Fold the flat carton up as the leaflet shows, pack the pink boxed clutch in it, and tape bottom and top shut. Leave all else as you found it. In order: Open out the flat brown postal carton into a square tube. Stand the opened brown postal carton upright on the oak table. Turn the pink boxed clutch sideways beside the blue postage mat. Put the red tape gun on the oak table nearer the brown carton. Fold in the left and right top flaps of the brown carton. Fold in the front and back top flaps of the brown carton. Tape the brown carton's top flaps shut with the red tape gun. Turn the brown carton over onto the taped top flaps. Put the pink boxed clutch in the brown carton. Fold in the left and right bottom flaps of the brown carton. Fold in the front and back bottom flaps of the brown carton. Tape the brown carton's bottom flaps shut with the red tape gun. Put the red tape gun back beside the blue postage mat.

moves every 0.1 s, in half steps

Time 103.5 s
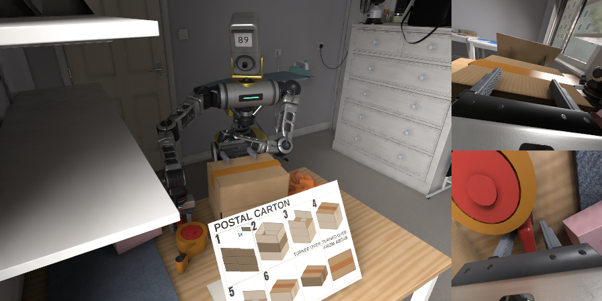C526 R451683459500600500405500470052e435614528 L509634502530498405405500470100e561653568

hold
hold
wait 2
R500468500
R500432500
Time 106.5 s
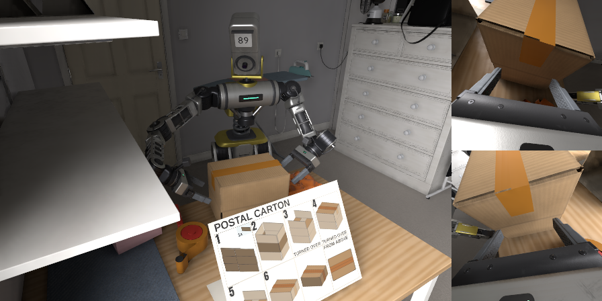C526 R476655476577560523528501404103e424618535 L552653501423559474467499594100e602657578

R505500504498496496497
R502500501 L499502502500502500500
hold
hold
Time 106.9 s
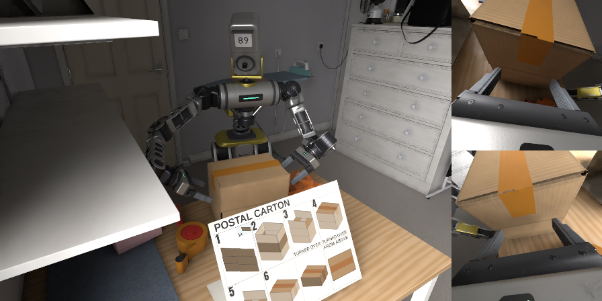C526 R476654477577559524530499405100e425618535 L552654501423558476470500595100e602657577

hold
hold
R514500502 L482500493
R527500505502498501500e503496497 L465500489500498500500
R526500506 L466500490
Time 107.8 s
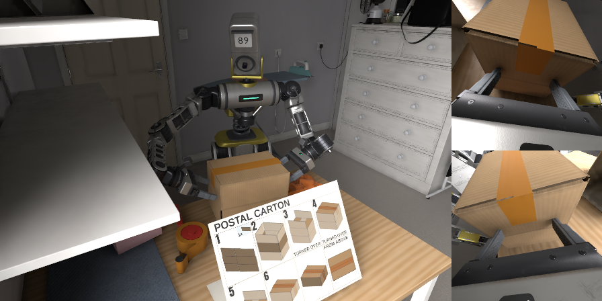C526 R481651478584548525529500404101e425619535 L546651499416549475471500596100e598658576

R517462527508506465500 L500460497492506535500
R516458537508510465500 L503458497492510535500
R518456541508512465500 L503458497492512535500
R520458545507514464500 L504458495492514535500
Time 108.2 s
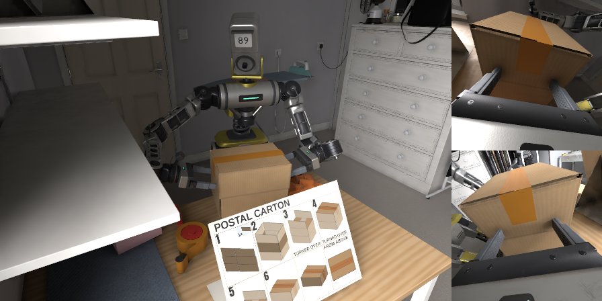C526 R482642485595525518519500402100e417623544 L549642499405525482481500598100e597658576

R521462546506514465500e463528560 L504460498494514535500
R521468541506512465500e478538554 L501468498494512535500
R519474534507510467500e488538545 L500476497499510533500
R515486523517504480500e498528527 L495486496513504522500
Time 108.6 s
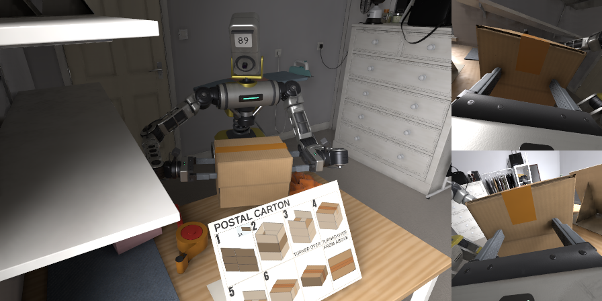C526 R484637492600502508508502400100e411629556 L551636499400501492492498600100e594656572

R509496511528500495500e506520508 L491494498526500509500
R509498505534498500500e510516501 L491500498533498504500
R509500505536496501500e510514498 L491500498534496503500
R509500505536496501500e510514498 L490500499534496503500
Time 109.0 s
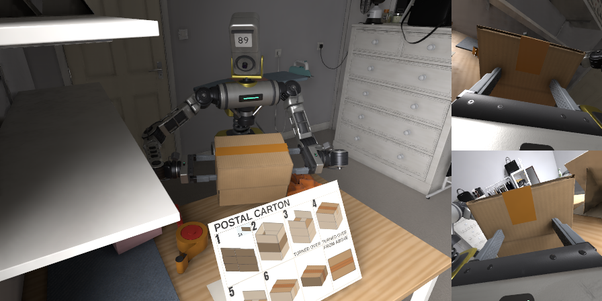C526 R484636492600500508508526404100e411632557 L551636499400500492492474596100e594656572

R509500505540498502500e510516501 L491502498540498502500
R510500506564498504500e514524502 L491502498564498504500
R510498503590498505500e521532502 L491500498591498506500
R510498503603498505500e518526500 L491502498604498507500
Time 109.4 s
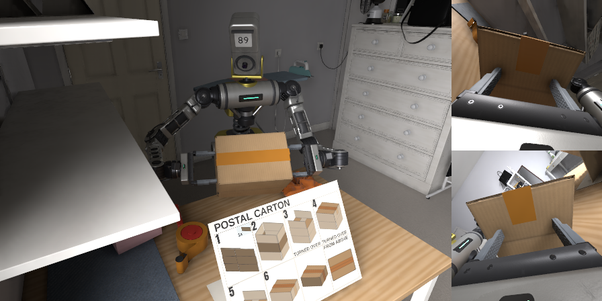C526 R484636492600501508505572431100e414636558 L551635499400499492495428570100e595656572

R510498503604498507500e510514498 L490502499607498506500
R510498503607498506500e505506497 L492504501607498506500
R510498503607498506500e503500497 L490502499606500508500
R509498502605500505500e504504498 L489502501604500507500
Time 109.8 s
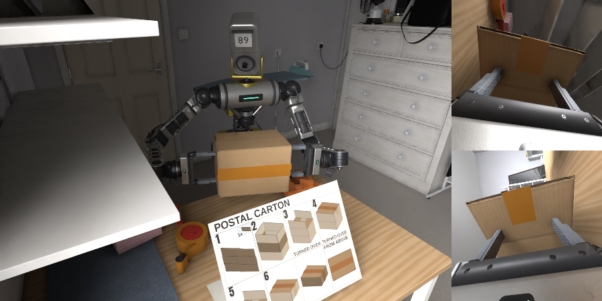C526 R485636492600501509499600502100e414637558 L551636498400499491501400499100e597656573

R509498502605500505500e506508500 L489502501605502505500
R509498502605500505500e504504498 L490504502607502506500
R510498501604500507500e504504498 L490504502606502508500
R508498499604500507500e503502500 L489502504606502508500
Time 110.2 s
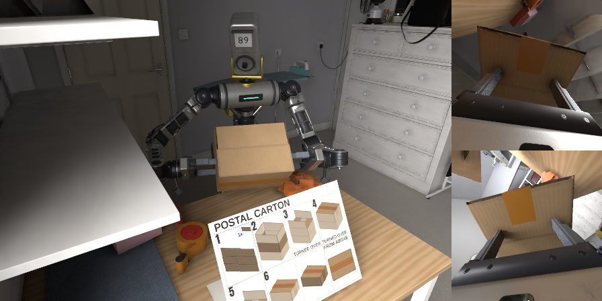C526 R485636493600501510492570571100e415637558 L551636498401499490508430429100e599655573

R508498499607502506500e503504500 L489500504606502508500
R508498499606502508500e502504501 L489500504606504508500
R508502499597502509500 L489504504600502506500
R506524490561500517500 L487524503565498492500
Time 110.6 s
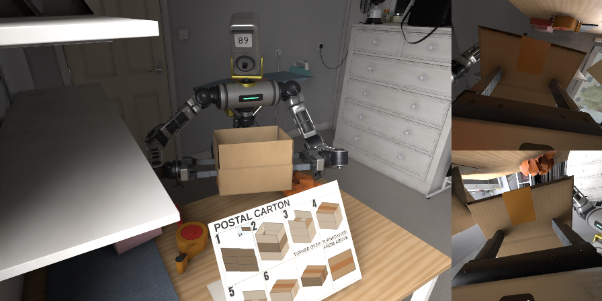C526 R484637492599502511489504599100e414636557 L551637498401502489511496401100e602654574

R502546479519496527500 L485546503526494478500
R500562472500492531500 L482564503509492468500
R499570467494490535500 L481572505506490465500e503510518
R500576466494488535500 L479574503504490467500
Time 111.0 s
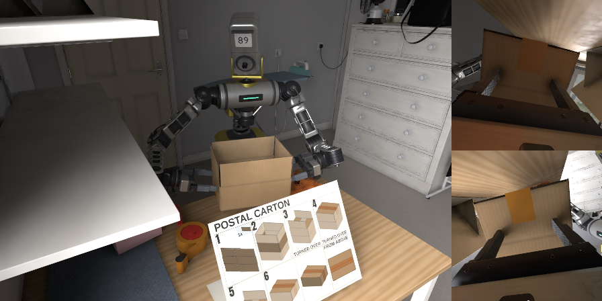C526 R482650486595525519480500598100e419634549 L549650498405525481520500402100e605656578

R500576466493488533500 L480576502506490468500
R503570471493492533500 L483568501507492467500
R502560479490494534500 L485558503507494467500
R503544487490498534500 L487544503509498468500
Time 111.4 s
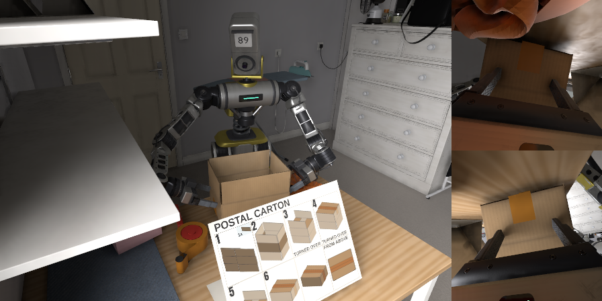C526 R481664481584549524473500596100e427631540 L548664498416549476527500404100e607656580

R502530494493500530500 L492530504509502471500
R492516494495502519500 L506514505505502481500
R480508493 L518504510
R481502495 L519502505
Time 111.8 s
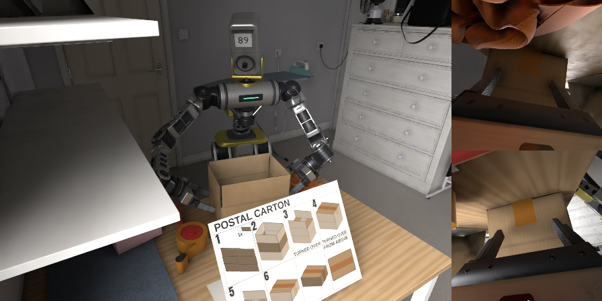C526 R478667480578559522473500596100e427630539 L550667499422559478527500404100e609654579

R491498498 L510500503500502500500
hold
hold
R483470496497500513505 L521464502502502488510
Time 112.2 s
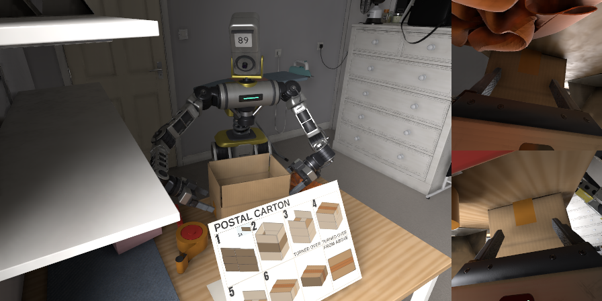C526 R478667479578559521474500596100e426630539 L551666500422560479526500403100e609654579

R465444489494500526506 L540432508504506477494
R451454477485502540500 L536436510490520471500
R445488469480502549500 L521462510478538471478
R436504464478500554500 L513470506472548468500
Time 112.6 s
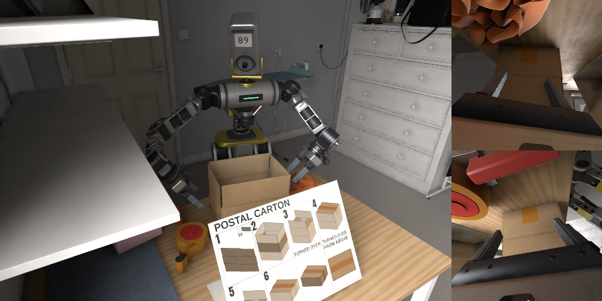C526 R467659474555582512474503597106e422621538 L558654502434573486506486401078e615645572

R429506464479496556500 L512466507472550468485
R420506464479492556500 L511466509470550470500
R415504465482490555503 L512466507470548470484
R408502467482486555500 L512464507470548470500
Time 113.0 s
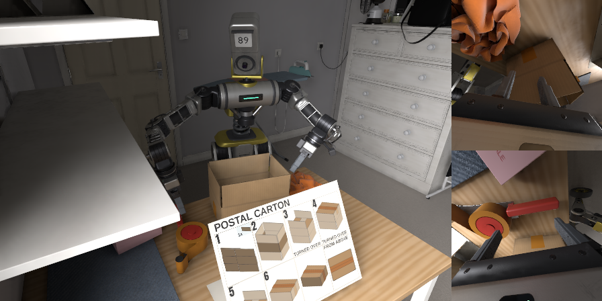C526 R449660466517599500466506594109e423615536 L560647503448585490465469412047e617637566

R403500466482484555500 L513464506470548470484e514452478
R398500466483482551500 L513464506470550470500e524440481
R398502466484480547500 L513464506472548468485e524438484
R402510464485478542500 L512462505470548470500e516448487
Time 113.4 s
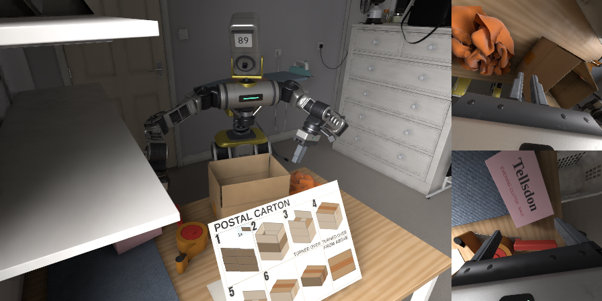C526 R427661459481597487452502588109e422612536 L563639505465593487429465439016e621625562

R409520462486478535500 L510462503472548471491e518444491
R422528463488482524500 L510466503473544472500e516446493
R436534467489486517500 L510470503477538475495
R460528477492490509500 L507480501484526484500
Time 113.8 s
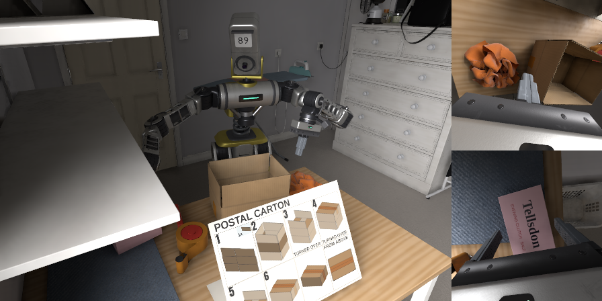C526 R412666451467591476441500581109e422613536 L565632505478595478408472471000e624615560

R480516486496494505500 L506488500492514491500
R492506494497496503500 L503494500498506496500
R498504499
L497500500500500500500
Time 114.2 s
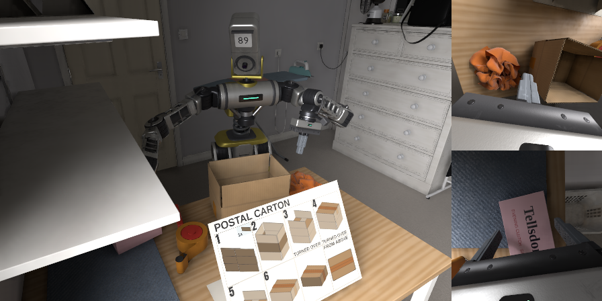C526 R410668450466591474439500579109e422614536 L566631505480595477407474475000e624613560

hold
hold
R500506500504500495500
R499514502505500491500
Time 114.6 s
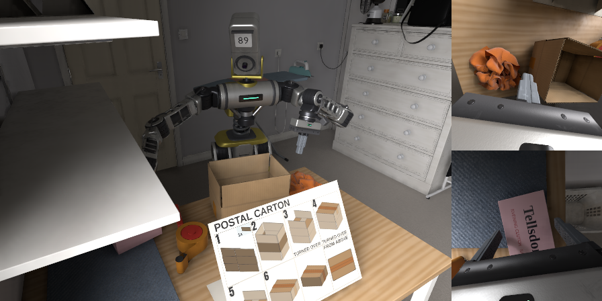C526 R410669450468592476439500579109e423614535 L565631505480595477407474475000e624613560

R502532501506500490500
R502548501506500492500
R503548500504500495500
R500538500
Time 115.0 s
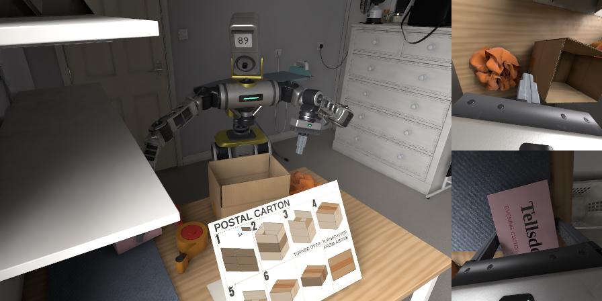C526 R410678450473594479439500579109e427617533 L565631505480595477407474475000e624613560

R500522500 L502500501
R500510500500500500476
hold
hold
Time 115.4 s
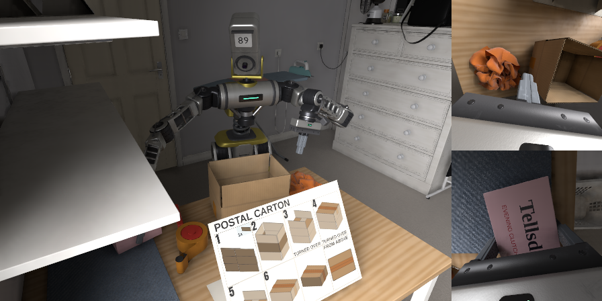C526 R410680450473594479439500579097e428618533 L566631505480595477407474475000e624613560

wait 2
R500488500
R500474500
R500460500e487480503
R506452502e485476503
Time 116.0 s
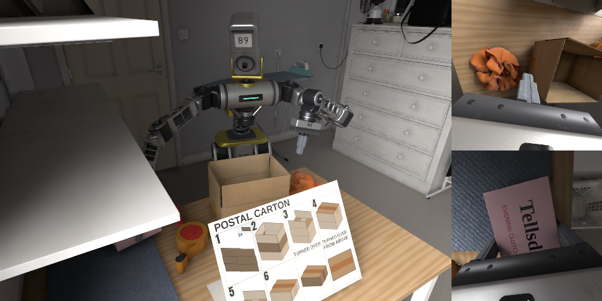C526 R410675450473594479439500579098e426616533 L566631505480595477407474475000e624613560

R534442510494500495500e465480520
R567434520489498488500e451484537
R581428529488496487500e453486537
R583428528489496488500e467482527 L500500500
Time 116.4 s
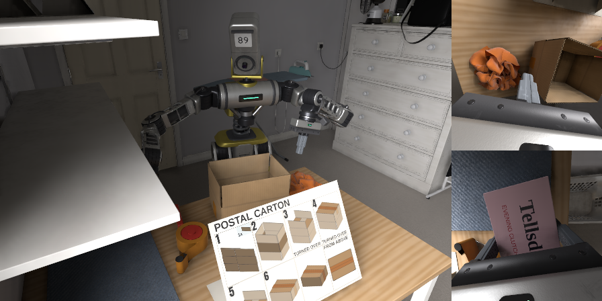C526 R422662454479594472438509578098e417612539 L565631505480595477407474475000e624613560

R582428527491500489500
R582426527492502491500
R581424529495502491500
R581424529496504492500
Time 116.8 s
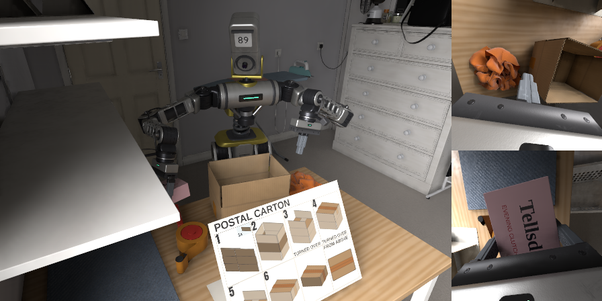C526 R439646460485593467440518578098e414608541 L565631505480595477407474475000e624613560

R583428528498508496500
R585432530500510497500
R586436531503512500500
R589442533506514500500e545472459
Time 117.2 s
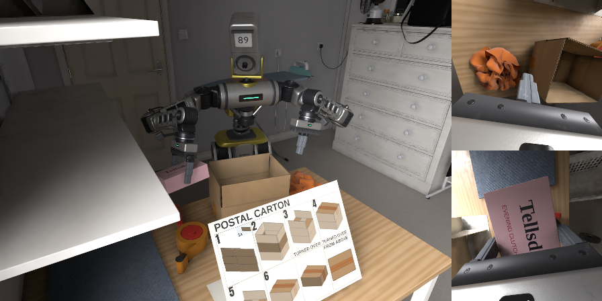C526 R457632467485593468446519582098e420606536 L565631505480595477407474475000e624613560

R595454536506516502500e550462459
R597464537507516504500e557452457
R601478538509518505500e563444462 Le502496501
R601490538510520506500e571442465
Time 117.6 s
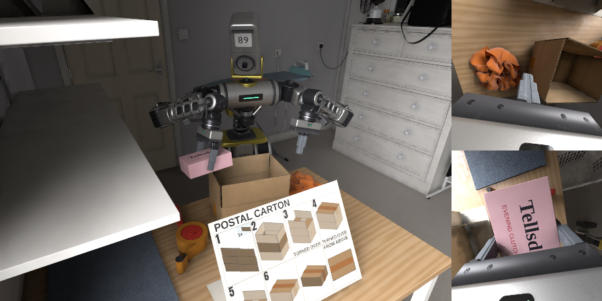C526 R477624475479594475456514589098e433596527 L565631505480595477407474475000e624613560

R601502538512520507500e578448469
R600508540512518507500e584450474
R591514538509518508500e584452481
R579514530508516506500e576454491
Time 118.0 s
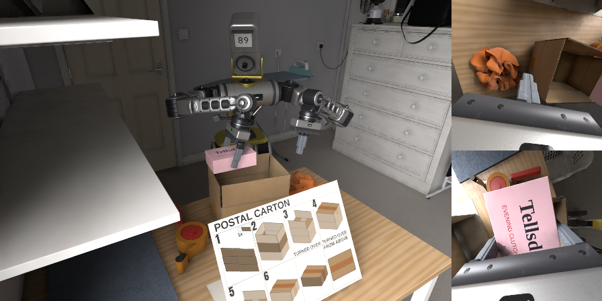C526 R498626484470594487469503595098e450585522 L566631505480595477407474475000e624613560

R553510521506510505500e556470495
R529506512503506503500e530484499
R512502505
hold
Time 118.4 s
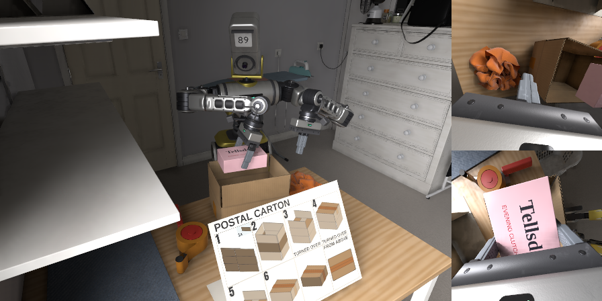C526 R506628487467594491475500597098e459580521 L565631505480595477407474475000e624613560

hold
hold
R497540500e497502500
R496584499e494518498
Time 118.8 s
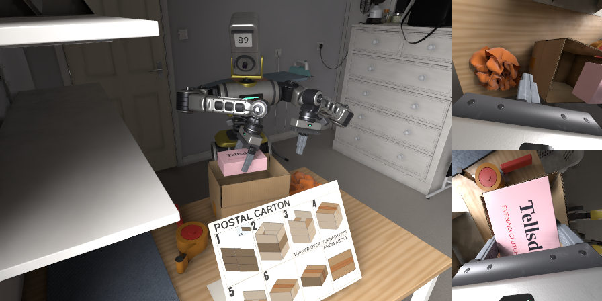C526 R506634487467594491474500597098e459580521 L566631505480595477407474475000e624613560

R496606499e495538493
R498606499e499548492
R500606500e504550493
R502604501
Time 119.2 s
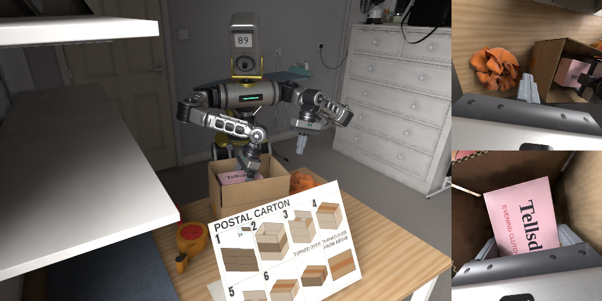C526 R506658487467594491474500597098e459590519 L565631505480595477407474475000e624613560

R500600500
R500594500
R499576502
R502554501
